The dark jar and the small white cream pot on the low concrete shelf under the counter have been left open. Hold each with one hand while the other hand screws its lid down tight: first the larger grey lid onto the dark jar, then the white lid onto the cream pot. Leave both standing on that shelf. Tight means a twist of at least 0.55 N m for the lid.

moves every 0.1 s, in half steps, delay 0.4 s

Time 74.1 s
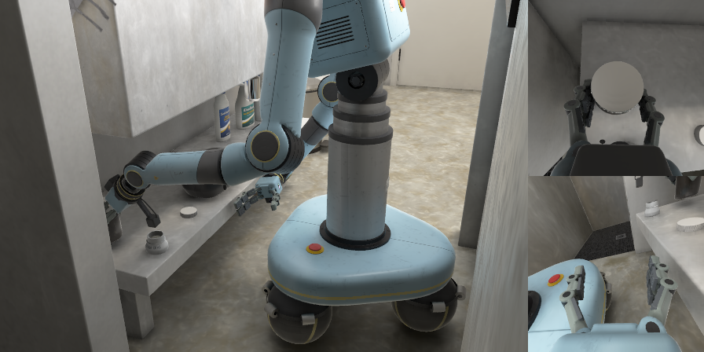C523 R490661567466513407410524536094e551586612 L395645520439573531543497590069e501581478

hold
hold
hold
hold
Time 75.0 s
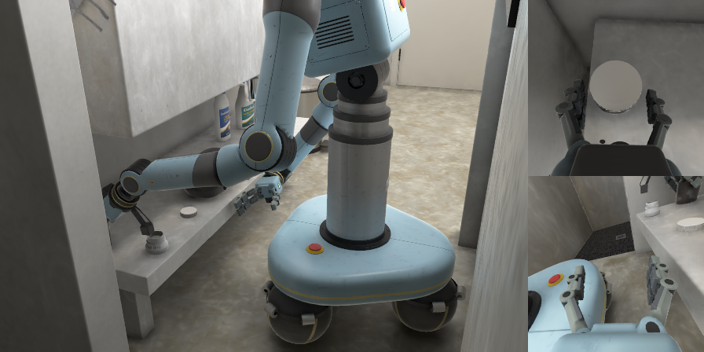C523 R491661567466513407410524536094e551586612 L393649519437573527540500592092e500581480

R468456507488506536500 L582460474495494482483
R461466508489506534500 L593494486489494466500
R464478507492506527500 L595530500482496454484
R475488506497504516500 L599532510480502449500
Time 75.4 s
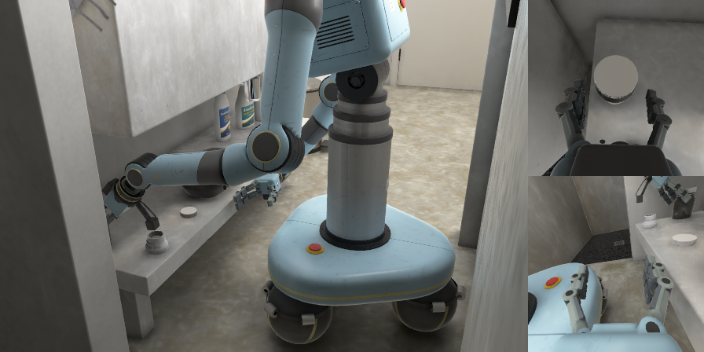C523 R488655568464504407408512536086e552586612 L400642516439575526539500592088e506579473

R490494502499502506497 L600516513479508451493
L578506507482508459500
L549510503485504466500
L522508499492502479500
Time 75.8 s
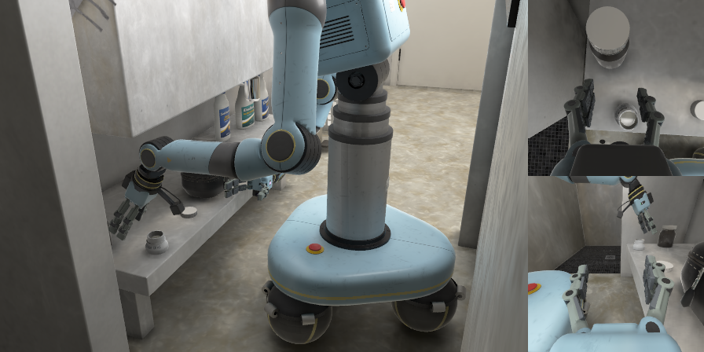C523 R481650570460491409408496540086e541584617 L420644515462591515536500593067e512579472

hold
hold
hold
hold
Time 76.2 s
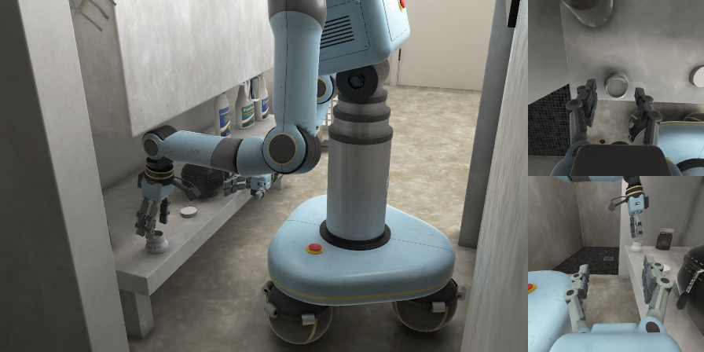C523 R481650570460491409409495540083e541584616 L431646515484599507540500592062e511581477

L497518501
L493536501500500500464
L495530502
L497510501
hold
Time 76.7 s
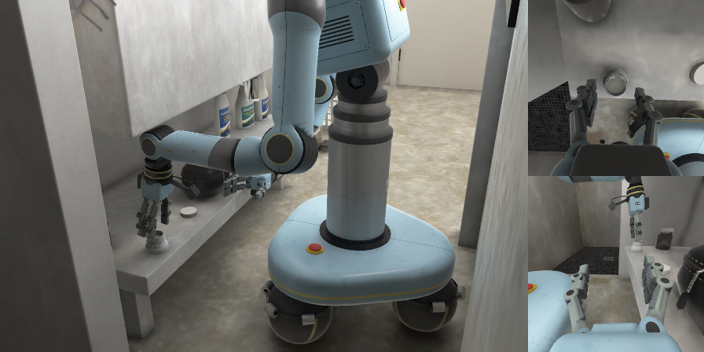C523 R481650570460491409409495540083e541584616 L431647515485599507540500592062e511582478

hold
hold
hold
hold
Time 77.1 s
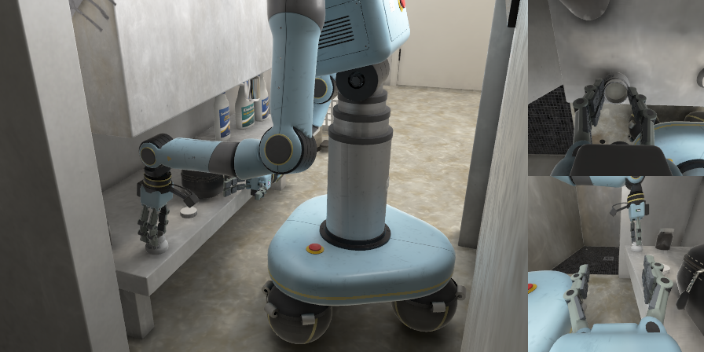C523 R481650570460491409409495540083e541584616 L430651515485599507540500592039e510582480

L508488506
L518476513504502502500
L534470527512506508500
L548476540519508511500
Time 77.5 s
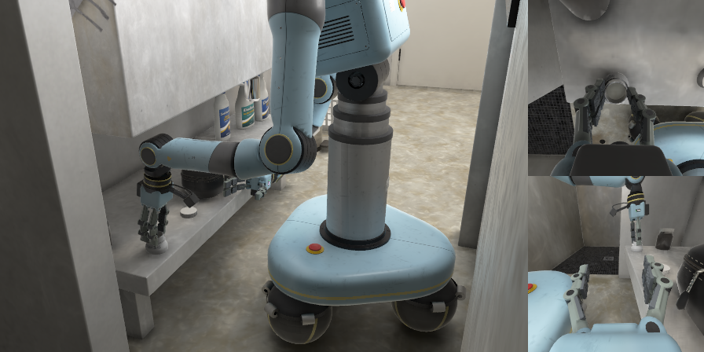C523 R481650570460491409409495540083e541584616 L430651515485599507540500592037e510582480

L558484551524510511500
L562490557526512510500
L565492561522514506500
L565488561518514499500
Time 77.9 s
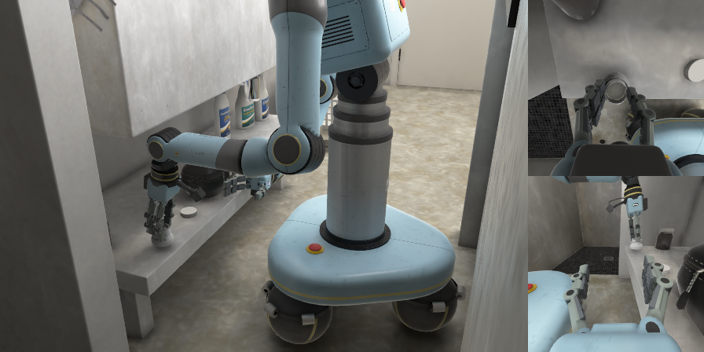C523 R481650570460491409409495540083e541584617 L437646520481597514543495590037e518581477

L565484559512514492500
L566480557510516487500
L566480557509516485500
L566480557511516485500
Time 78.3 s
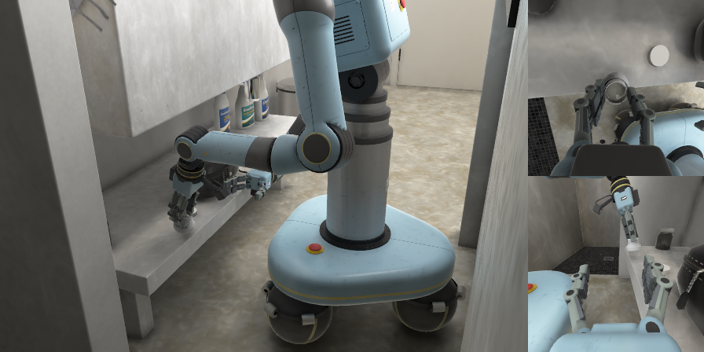C523 R481650570460491409409495540083e541584617 L448644531478593529550485585037e528580477

L564486556512514488500
L563490555513512491500
L552498550512508492500
L541502545509506495500
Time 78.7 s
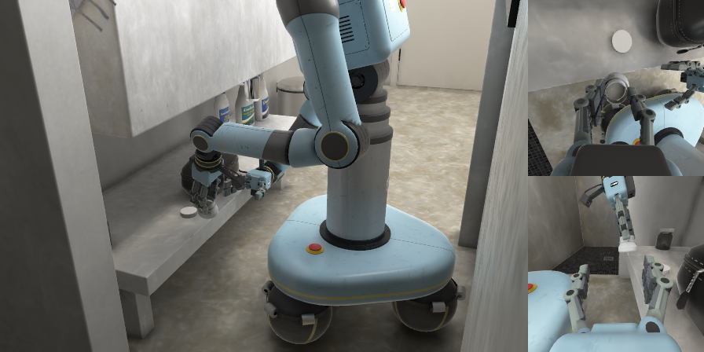C523 R481650570460491409409495540083e541584616 L463640544491592538558473577037e539581488

L529508538505504498500
L518508528503502499500
L509506515
L502500505
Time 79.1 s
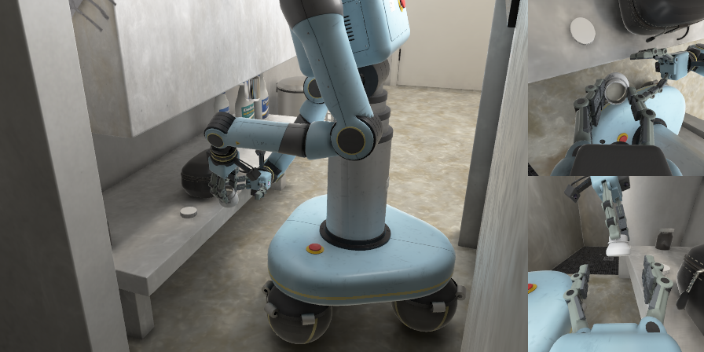C523 R481650570460491409409495540083e541584616 L474639555498589546561465571037e548580498

hold
hold
hold
hold
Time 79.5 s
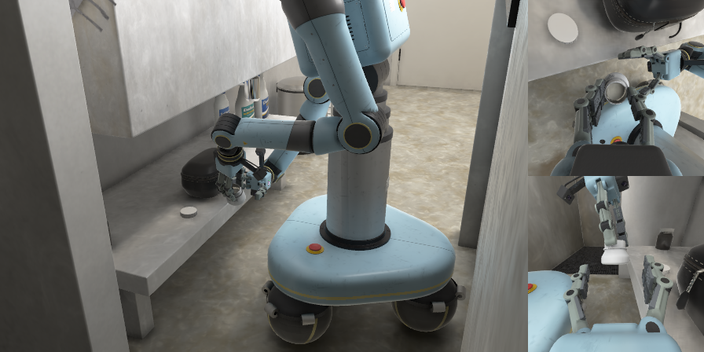C523 R481650570460491409409495540083e541584616 L477641558499588547561464570037e550579504

hold
hold
hold
hold
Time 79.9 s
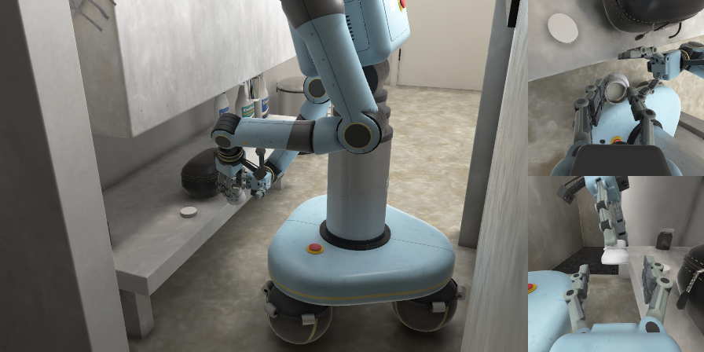C523 R481650570460491409409495540083e541584616 L476641558499588547561464570037e550580504

R495498482 L500498500
R490498465 L500496500
R486496458
R488498468
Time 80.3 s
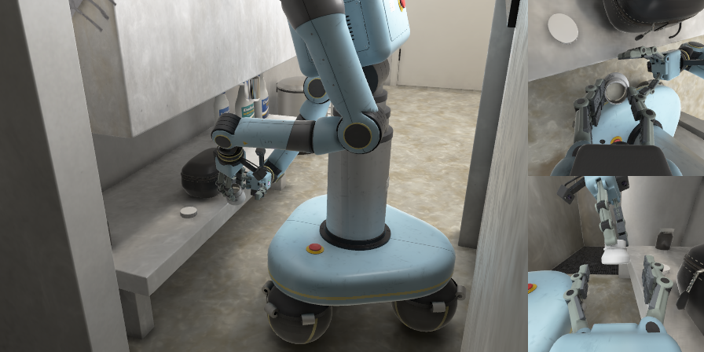C523 R481650570460491409409495540083e541584616 L476641558499588547561464570037e550580504

R491498481
hold
hold
R502500501500500500460
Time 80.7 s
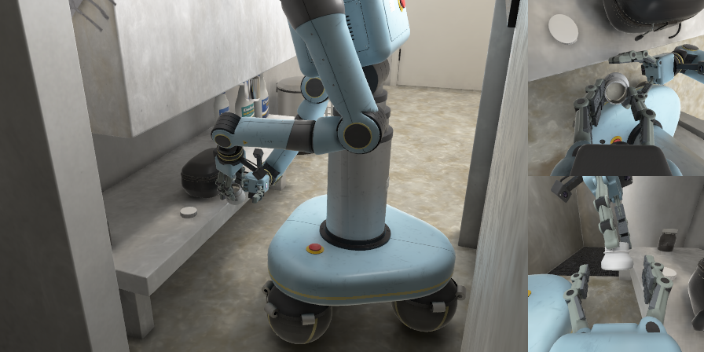C523 R479649563460491409409495540083e538583614 L476640558499588547561464570037e550580504

R502500501500500500460
R500500500500500500460
R500498500500500500468
hold
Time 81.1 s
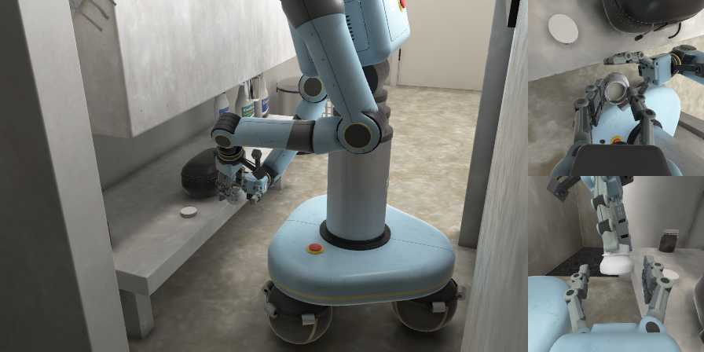C523 R478649562460491409409495540081e537583613 L476640558499588547561464570037e550580504

hold
hold
hold
hold
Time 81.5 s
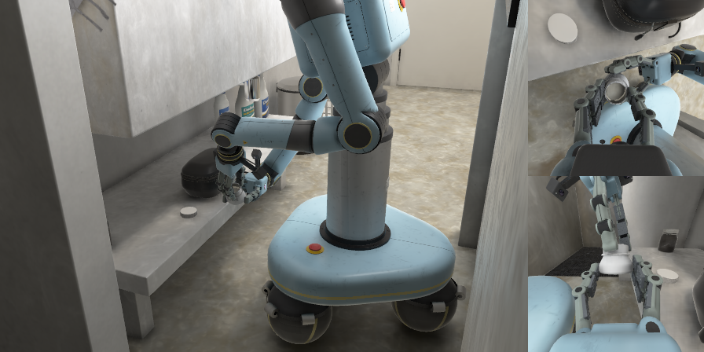C523 R478649562460491409409495540053e537583613 L477640558500588547561463570037e550580504

hold
L497500501500500500525
hold
hold
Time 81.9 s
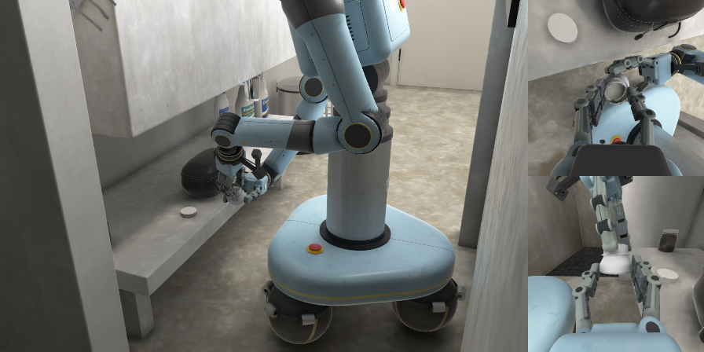C523 R478649562460491409409495540052e537583613 L477640558500588547561463570037e550580504

hold
hold
hold
hold
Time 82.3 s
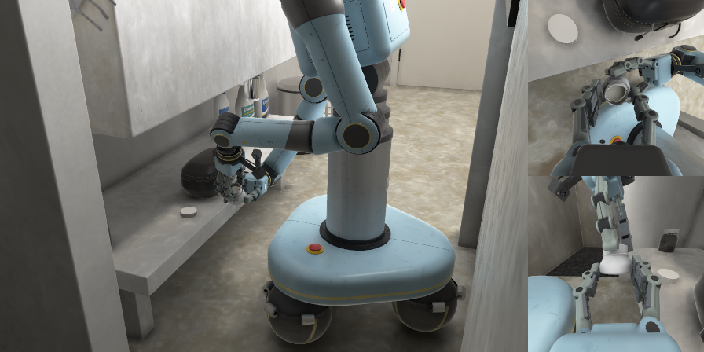C523 R478649562460491409409495540050e538583613 L476640558500588547561463570062e550580504

hold
L495476487500488496500
L488458474499474488500
L473470477495452478500
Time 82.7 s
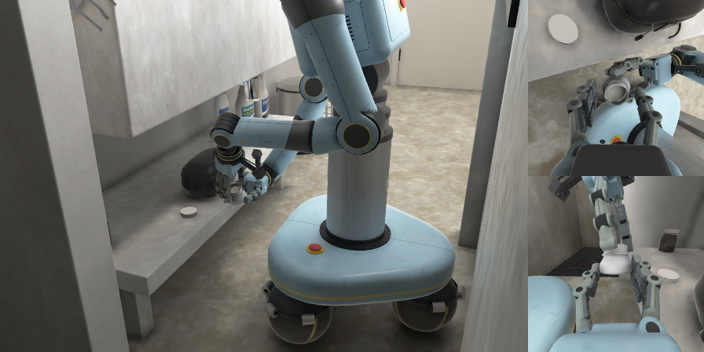C523 R478649562460491409409495540050e537583613 L476640558500588547561463570063e550580504

L463500490493432468500
L453526501492420465500
L447544504490418465500
L441560508486418463500
